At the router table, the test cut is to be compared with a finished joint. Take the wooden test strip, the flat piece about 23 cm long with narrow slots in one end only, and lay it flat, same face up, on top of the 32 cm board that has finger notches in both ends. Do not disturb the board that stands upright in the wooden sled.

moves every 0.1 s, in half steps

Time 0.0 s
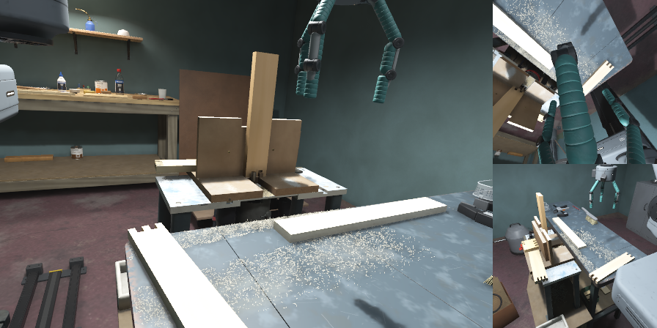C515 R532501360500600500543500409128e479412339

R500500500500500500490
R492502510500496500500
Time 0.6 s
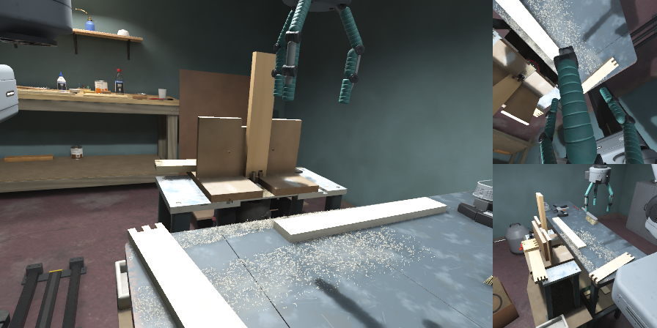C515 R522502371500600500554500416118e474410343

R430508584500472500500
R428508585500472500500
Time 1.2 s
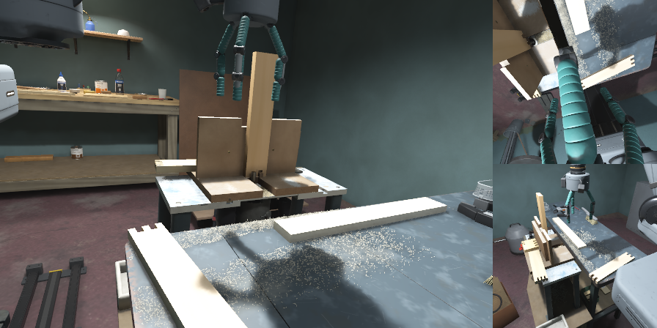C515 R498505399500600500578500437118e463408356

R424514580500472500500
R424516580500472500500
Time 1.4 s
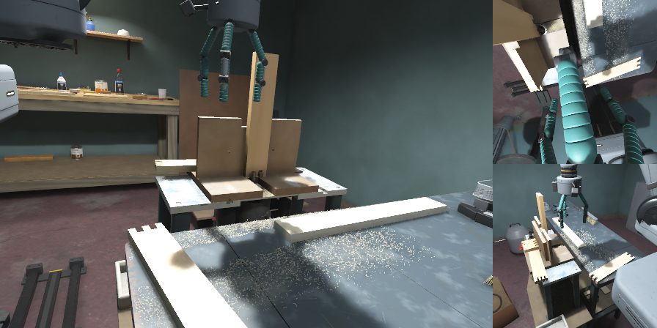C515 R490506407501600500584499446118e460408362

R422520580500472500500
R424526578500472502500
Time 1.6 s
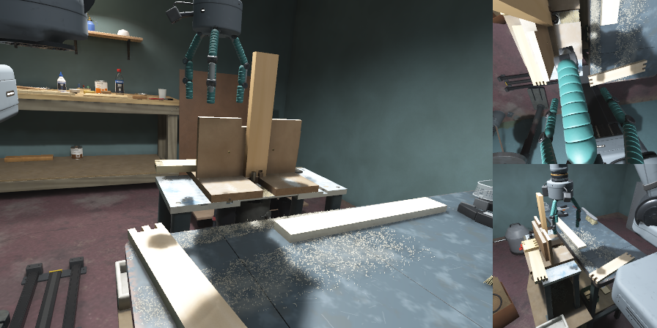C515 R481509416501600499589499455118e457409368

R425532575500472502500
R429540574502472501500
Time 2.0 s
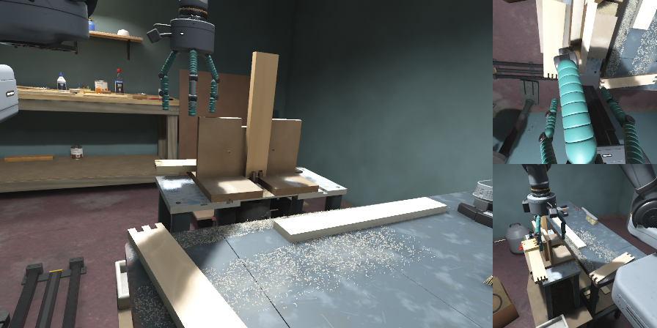C515 R466519431501600499597499475118e451413382

R456574568502474501500
R470580563502482501500
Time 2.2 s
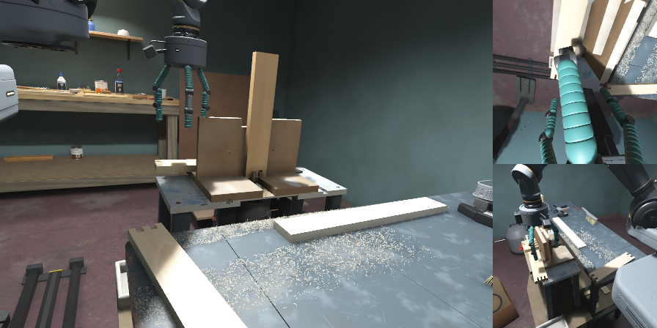C515 R462527438500600499599500484118e450418390

R481584558
R490576545
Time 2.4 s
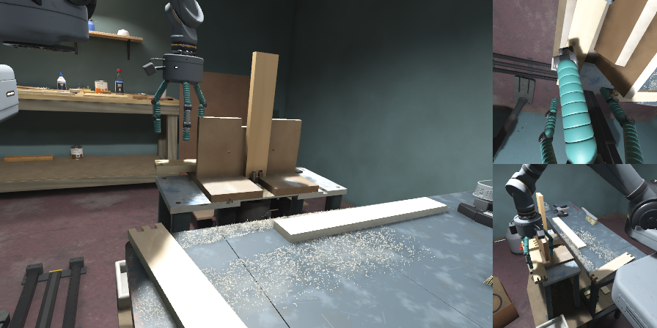C515 R459536444500600499599500486118e449424399

R497562530
R502540516
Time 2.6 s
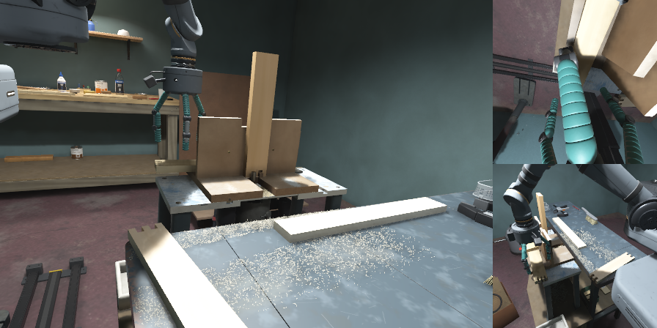C515 R459543447500600499599500486118e449429403

R503522505
R502510501
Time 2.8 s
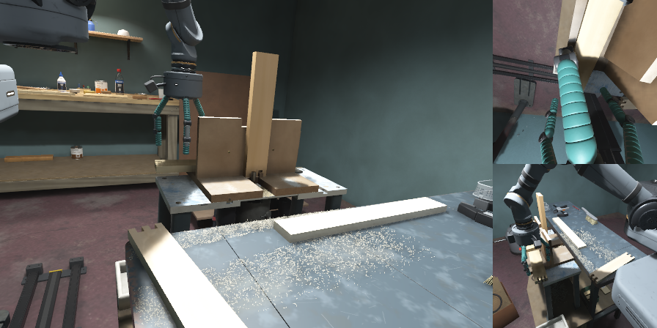C515 R459544448500600500599500486118e449431405

hold
hold
R500502500
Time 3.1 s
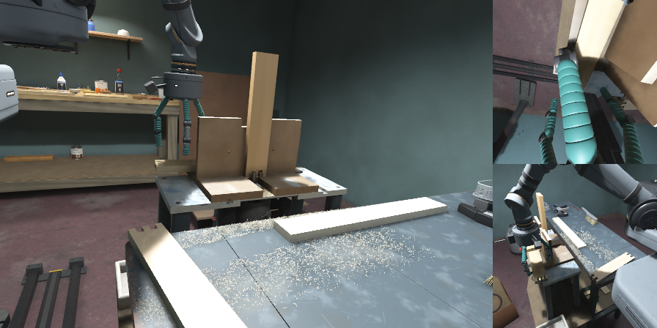C515 R459545448500600500599500485118e450431405

R500516500
R500534500
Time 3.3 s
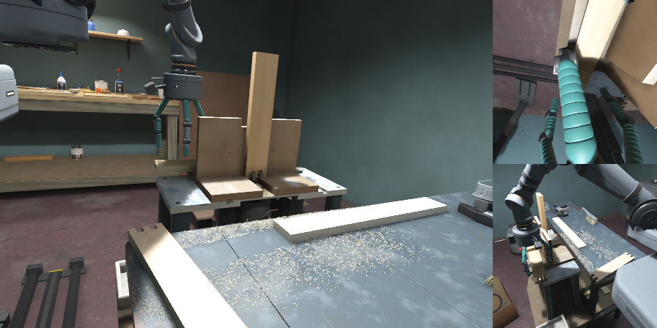C515 R459546448500600500599500485118e450432405

R498542500
R498542500500500500464
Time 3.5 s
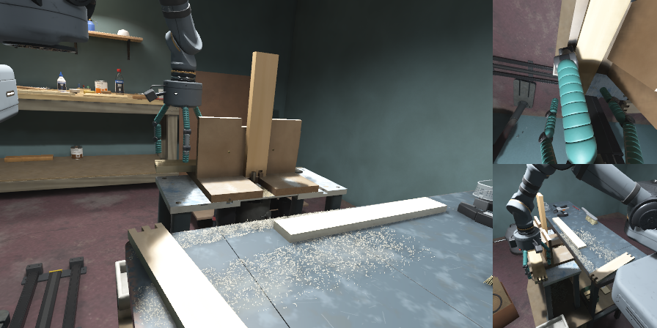C515 R459551448500600500599500485118e450435407

R498534500
R498524500
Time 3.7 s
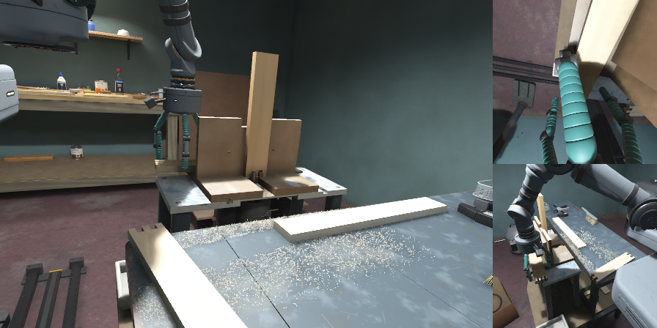C515 R459555448500600500599500485110e450438409

hold
hold
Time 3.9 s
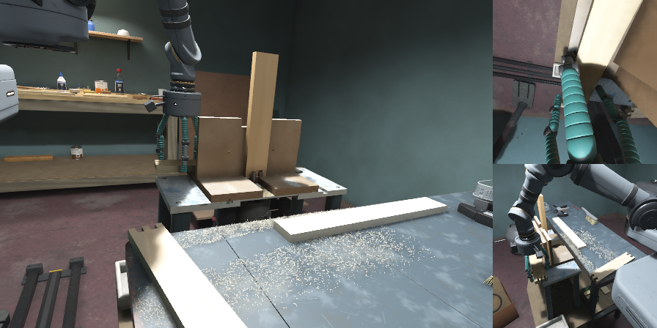C515 R459556448500600500599500485093e450438409

hold
R500500500500500500466
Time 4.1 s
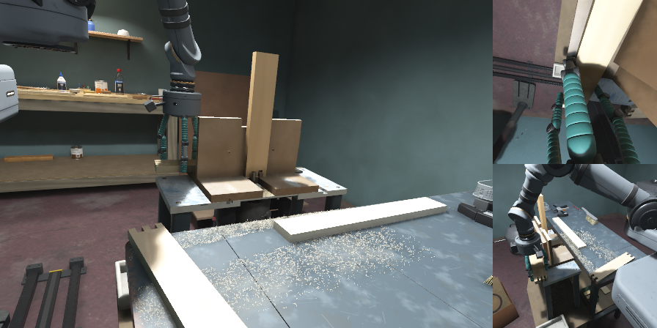C515 R459556448500600500599500485085e450438409

hold
hold
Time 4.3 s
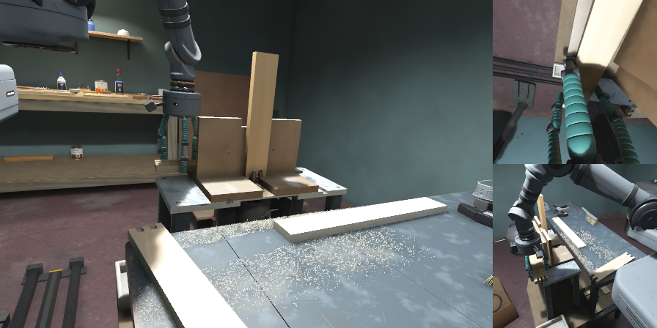C515 R459556448500600500599500485084e450438409

hold
R500498500
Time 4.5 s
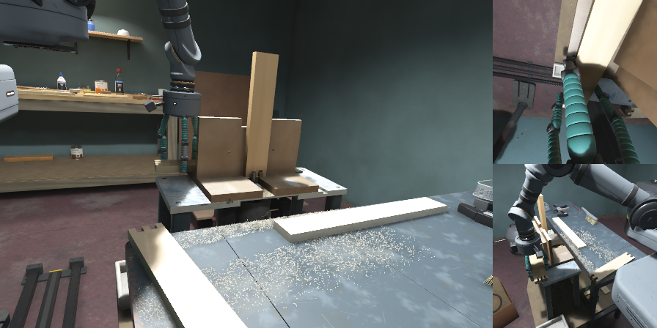C515 R459556448500600500599500485084e450438409

R500486500
R500470500
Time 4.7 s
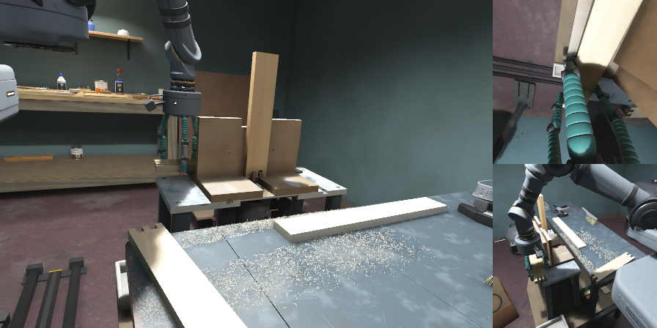C515 R459555448500600500599500485084e450438409

R500456498
R500450500
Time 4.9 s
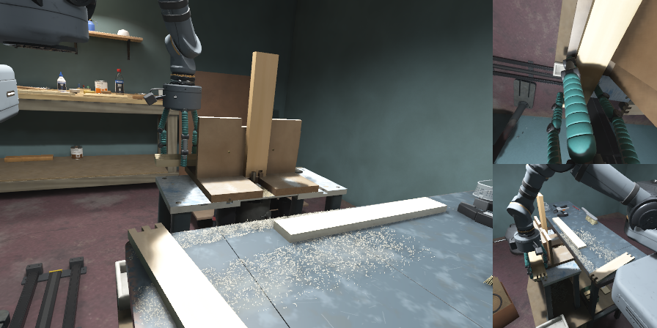C515 R459550448500600500599500485084e450435407

R500462500
R500478500
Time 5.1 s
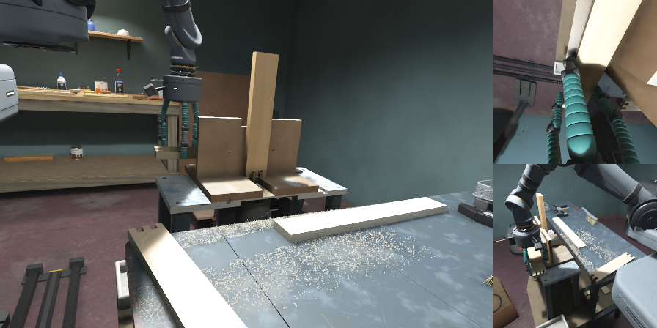C515 R459546448500600500599500485084e449432405

hold
R500496502
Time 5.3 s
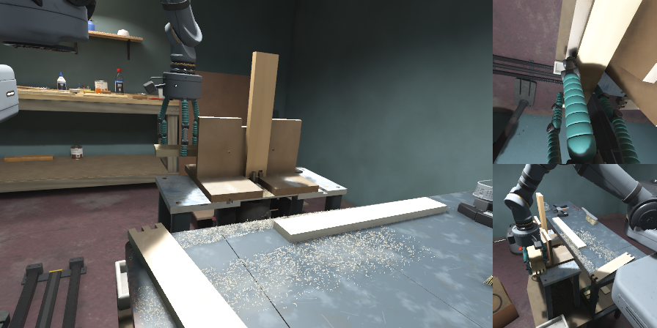C515 R459545448500600500599500485084e449431405

hold
hold
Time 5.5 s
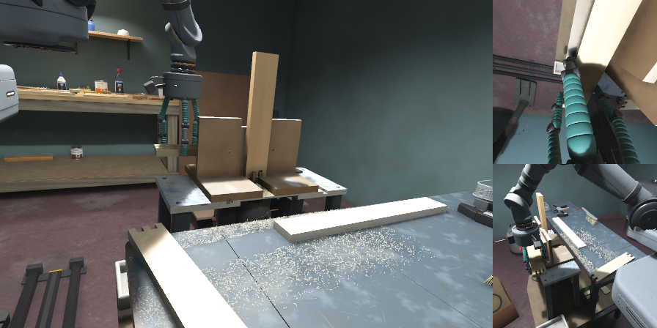C515 R459545448500600500599500485084e449431405

R496480501
R490458502
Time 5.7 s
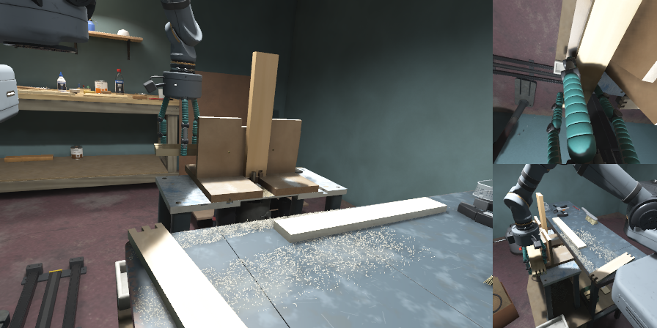C515 R459543448500600500599500485084e449430405

R484432500
R481414496
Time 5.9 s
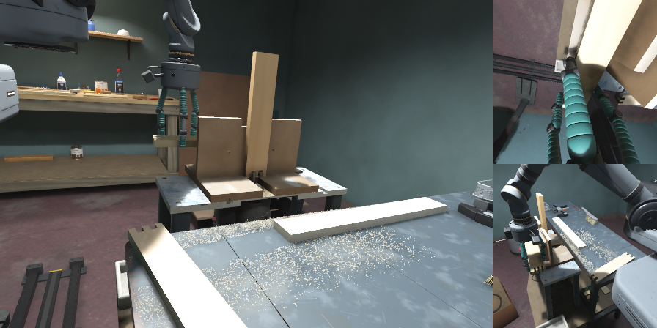C515 R457536448500600500599500485084e447426402

R481404488
R482402476
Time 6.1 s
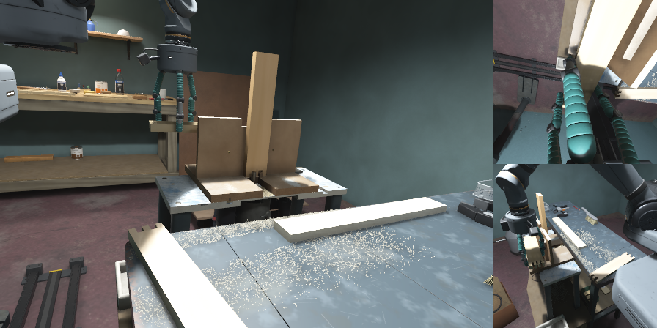C515 R455526447500600501599500485084e445421398

R487410454
R493426434498502500500
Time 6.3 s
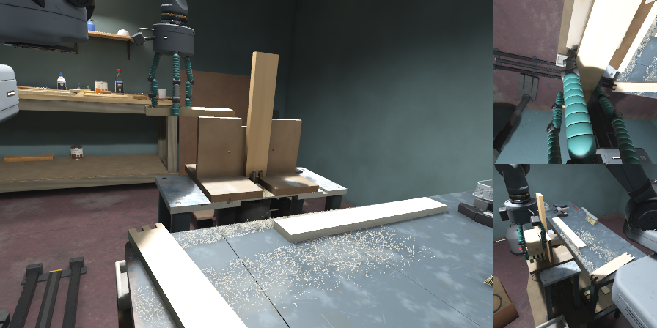C515 R453516443500600501599500485084e443415391

R503452419498514500500
R512476413498528500500
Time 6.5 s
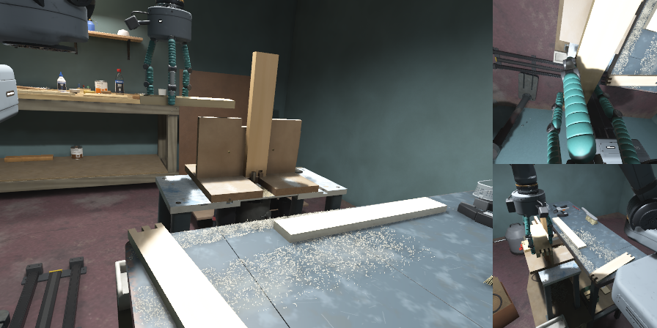C515 R453510434500600501598500481084e443410382

R515498414498536500500
R517512414498538500500
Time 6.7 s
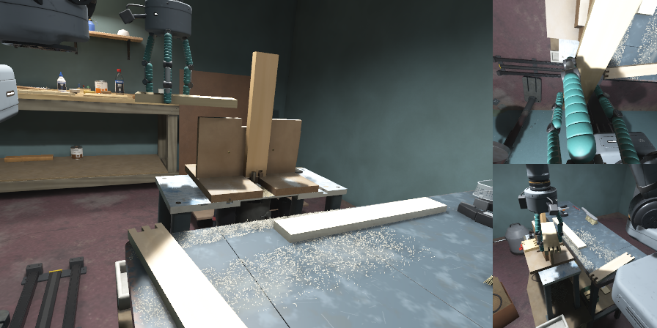C515 R455509425500600501595500468084e444407374

R519522415498538500500
R519528417498536500500e517494451
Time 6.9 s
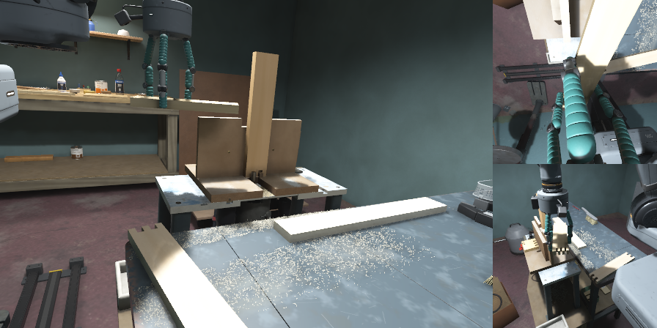C515 R457512416500600501589500455084e445405368

R520532421498536500500
R521536423498536500500
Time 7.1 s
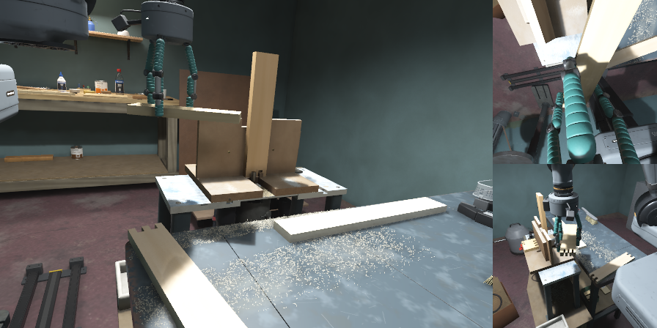C515 R459515407500600500582500443084e447405363

R521538425498536500500
R520540427500536498500
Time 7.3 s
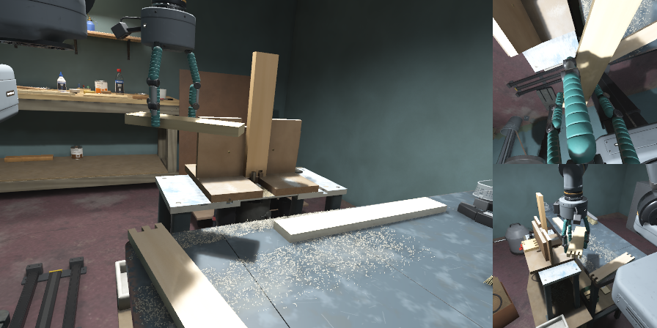C515 R462520399500600500574500432084e449404360

R520542429500538498500
R522544429500536500500e524508482
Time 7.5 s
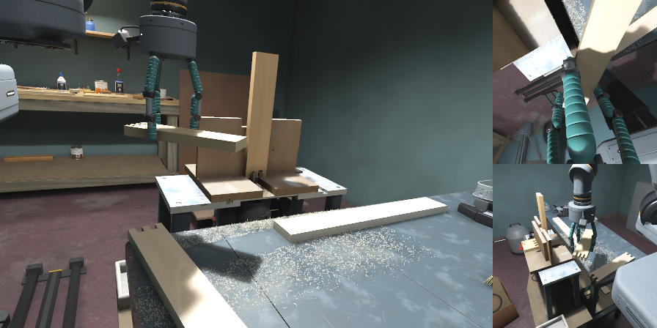C515 R464525391500600500563500422084e450404357

R523546431498536500500e532516478
R521548431498536500500e533524474
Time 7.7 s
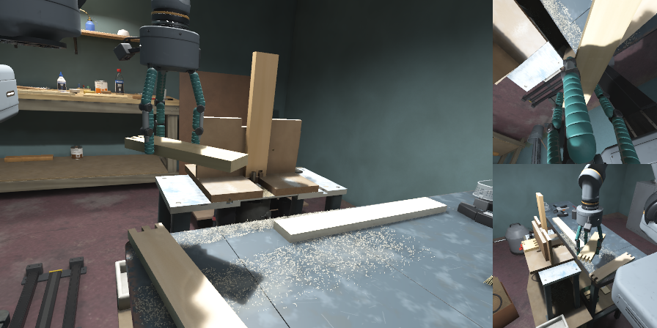C515 R467530384500600500552500415084e454406355

R521550431500536500500e531526476
R521552433502536500500e532528478
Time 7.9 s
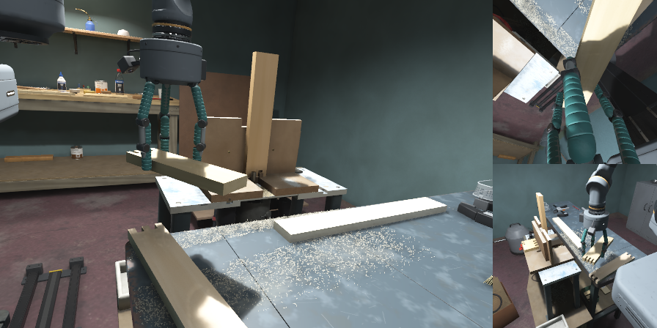C515 R469535376500600500540500408084e457409353

R520552436500536498500e528534479
R520554438500536498500e525540474
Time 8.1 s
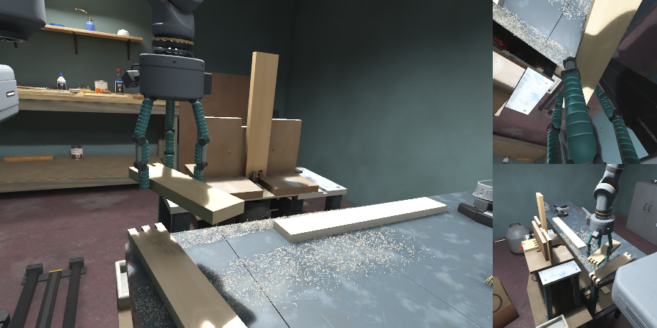C515 R471541370500600500527500404084e461413350

R519558440500532500500e529548475
R518558444500524500500e529548477
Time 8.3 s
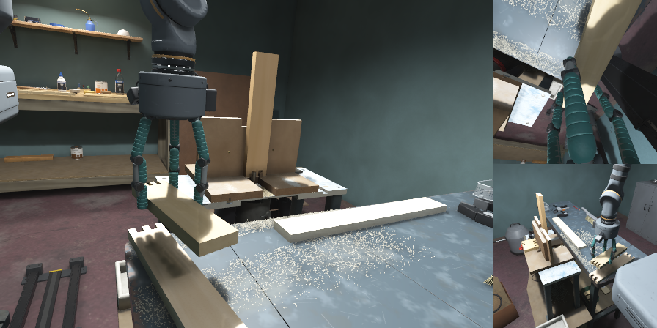C515 R473548363500600500514500401084e464418348

R515550457500512500500
R510540471
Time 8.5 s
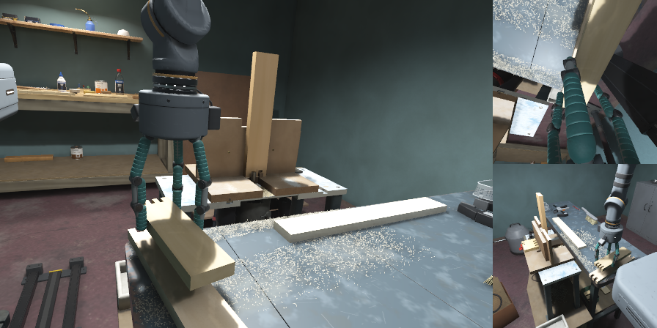C515 R475554358500600500509500400084e467423347

R507526484
R503514493
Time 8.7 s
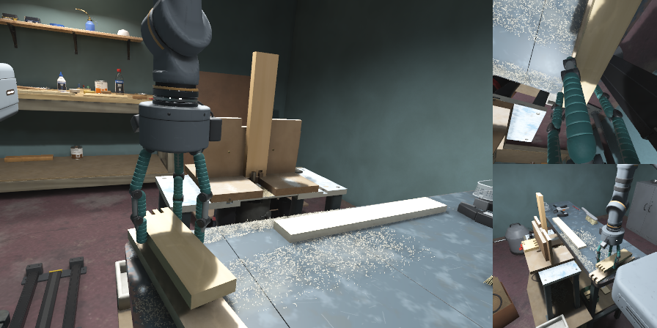C515 R476557356500600500509500400084e469426347

hold
hold
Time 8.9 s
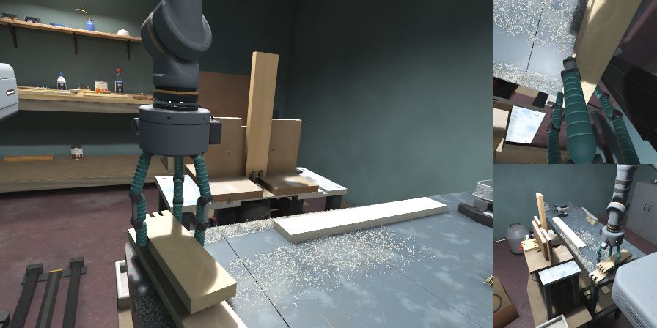C515 R476558356500600500509500400084e470426347

hold
R500512500
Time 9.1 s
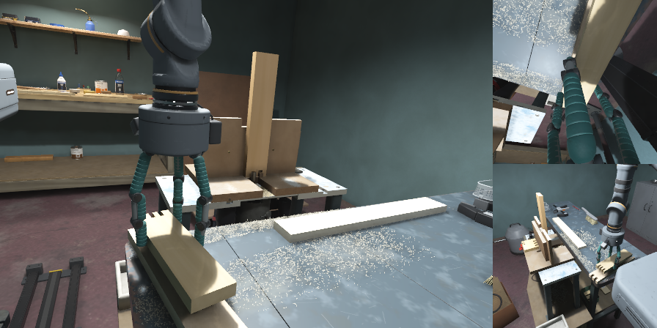C515 R476558356500600500509500400084e469426347

R500524500
R500528500
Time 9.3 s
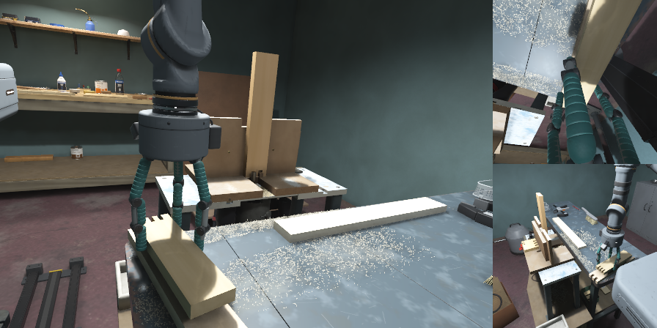C515 R476561356500600500509500400084e471428349

R500524500
R500518498
